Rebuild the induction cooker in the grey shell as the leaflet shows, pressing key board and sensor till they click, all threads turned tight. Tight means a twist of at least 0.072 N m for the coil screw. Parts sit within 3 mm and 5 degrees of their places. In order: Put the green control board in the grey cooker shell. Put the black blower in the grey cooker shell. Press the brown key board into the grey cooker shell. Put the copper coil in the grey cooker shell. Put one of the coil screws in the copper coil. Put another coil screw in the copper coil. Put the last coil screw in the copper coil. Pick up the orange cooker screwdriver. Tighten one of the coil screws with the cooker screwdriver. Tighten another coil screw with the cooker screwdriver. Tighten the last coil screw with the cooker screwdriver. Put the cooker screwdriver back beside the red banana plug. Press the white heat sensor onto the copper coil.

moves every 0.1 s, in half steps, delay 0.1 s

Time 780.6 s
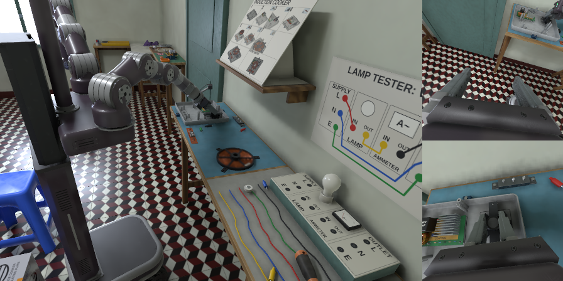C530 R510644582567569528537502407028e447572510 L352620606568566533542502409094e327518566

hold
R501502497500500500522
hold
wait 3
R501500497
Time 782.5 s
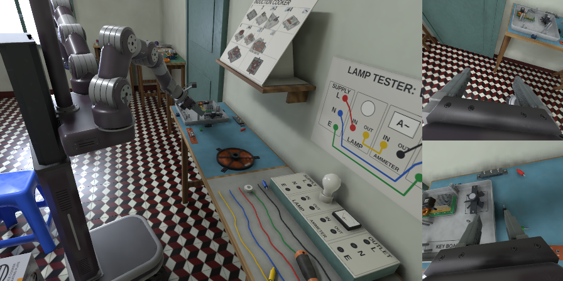C530 R488635556569567527535502406050e433548492 L352620606568566532541502409094e327518566

R452516413499508496503e472480474 Le499500503
R453520415500510494500e473480490 Le500504500
R454524417500512494505e473488501 Le501502497
R459524425500512494500e472498504
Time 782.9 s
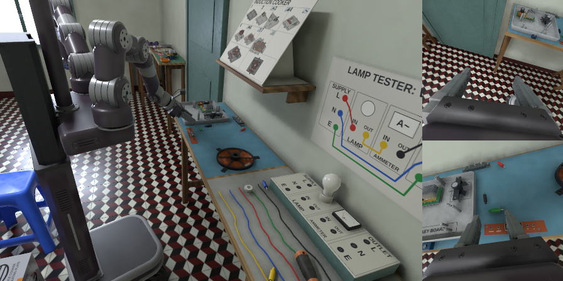C530 R478638538573565523530501405053e427544485 L352620606568566533542502409094e327518567

R465522436500512494500e475504509 Le501500502
R480514460e484506508
R495504487e495504504
Re499502503
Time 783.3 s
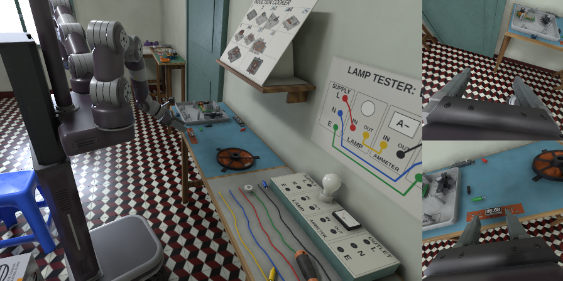C530 R470642525577561518523500403055e422544486 L352620606568566533542502409094e327518567

hold
hold
hold
R520514503
R539528509500502500500
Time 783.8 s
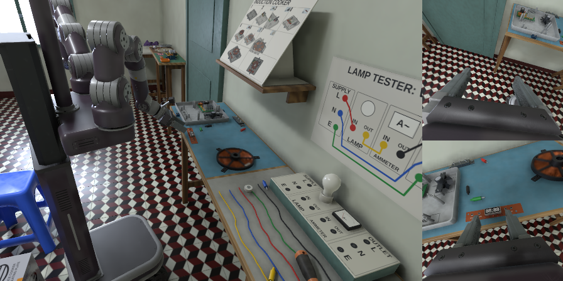C530 R470642525577561518523500403055e422544486 L352620606568566533542502409094e327518566

R541528509
R532522506
R525518504
R520516503
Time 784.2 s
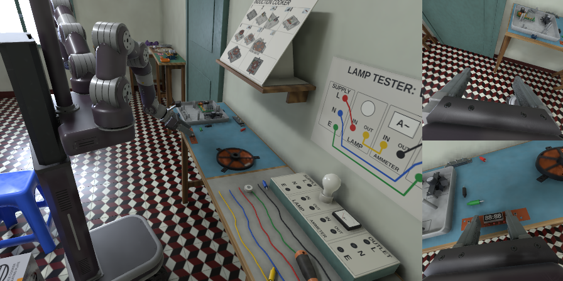C530 R478648527577562517522500402055e427550489 L352620606568566533542502409094e327518566

R513508500
hold
hold
hold
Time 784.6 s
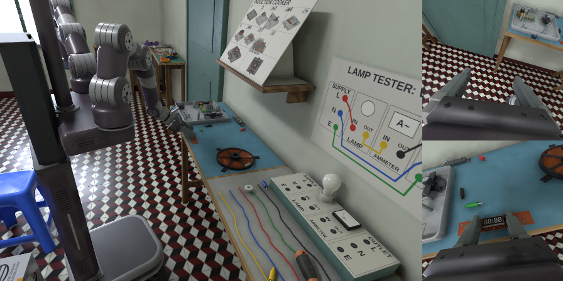C530 R481650528577562517522500402055e429552490 L352620606568566533542502409094e327518566

R499500498500500500460
R501500497500500500460
R502498499500500500460
R500498500500500500490
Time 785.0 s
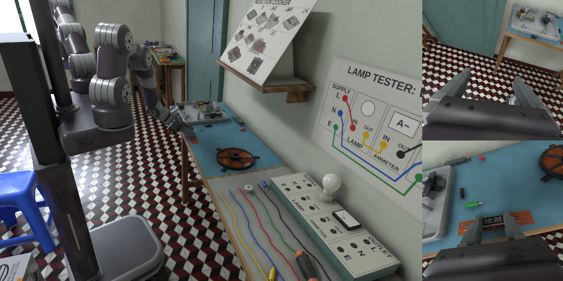C530 R481651528577562517522500402046e429552489 L352620606568566533542502409094e327518566

R499488498500500500490
R501466497500500500490
R501452497
R501448497
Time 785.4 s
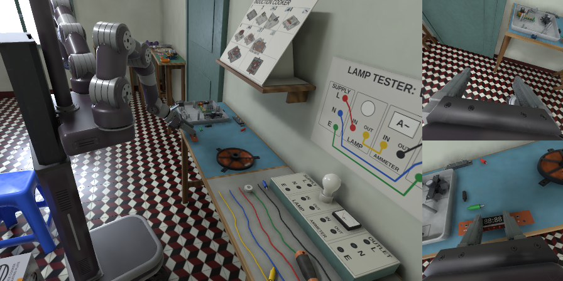C530 R481646528577562517522500402046e429549488 L352620606568566533542502409094e327518566

R499460498
R499482498
R502496499
hold
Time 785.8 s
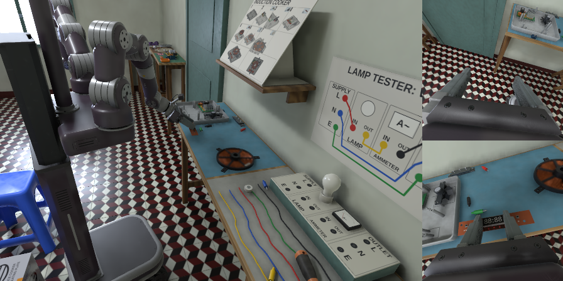C530 R480639528577562517522500402046e428542486 L352620606568566533542502409094e327518566

hold
hold
R491472518501500497500
R482444540502500495500
R479432554502500495500
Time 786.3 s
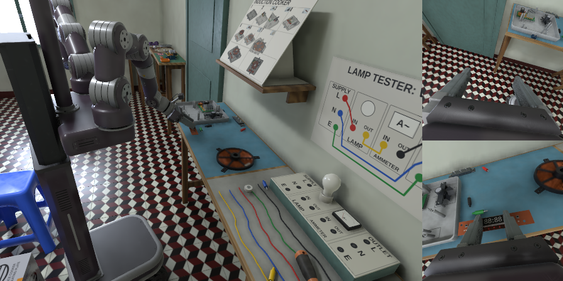C530 R480637530577561517522500402046e427541486 L352620606568566533542502409094e327518566

R478432565500500494500
R478442578500500494500
R480458588501498497500
R483478595
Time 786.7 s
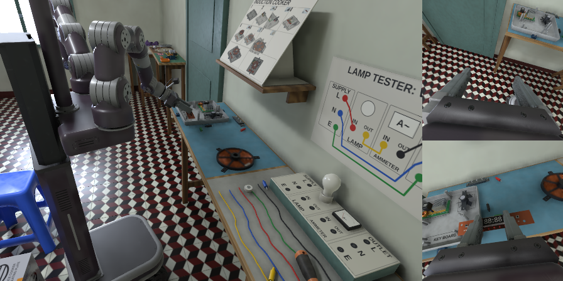C530 R475623544580557517522499402046e423536491 L352620606568566533542502409094e327518566

R484494599502496499500
R486512598501496502500
R485524596501494504500
R486534594501494504500
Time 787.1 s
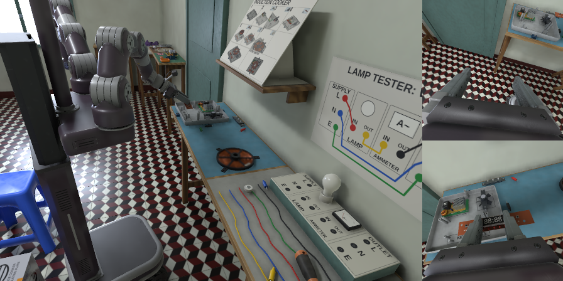C530 R472622566580558518523499403046e421544502 L352620606568566533542502409094e327518566

R488538591501494504500
R487536585501494504500
R488530570
R494516538503496501500
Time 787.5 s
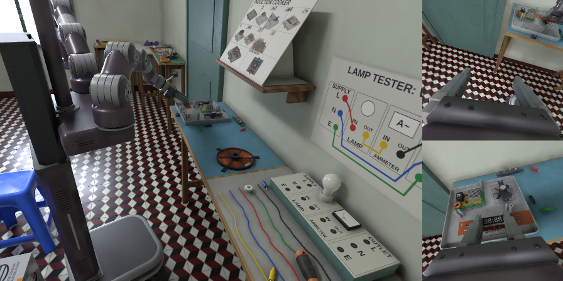C530 R468630587577561519525498403046e420562514 L352620606568566533542502409094e327518566

R500504511
hold
hold
hold
